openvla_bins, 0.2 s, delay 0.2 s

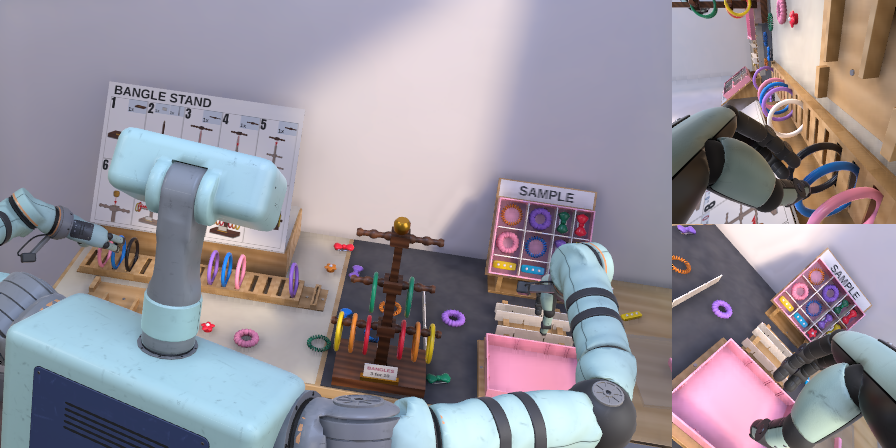R 352 162 1426, -9 84 53, 14 -52 84, 38, tips 12 14 104, 18 65 106, 3 65 105. L -460 45 1704, 17 24 96, -97 -12 20, 12, tips 13 -27 105, 18 -52 106, 3 -51 106. Base. Camera 1801, 9 -84 -53

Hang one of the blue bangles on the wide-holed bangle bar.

128 128 128 128 128 128 121 128 128 128 128 128 128 128 128 128 128 128 129 128 128 128 38 128 128 128 128 128 128 128 128 128 128 128 128
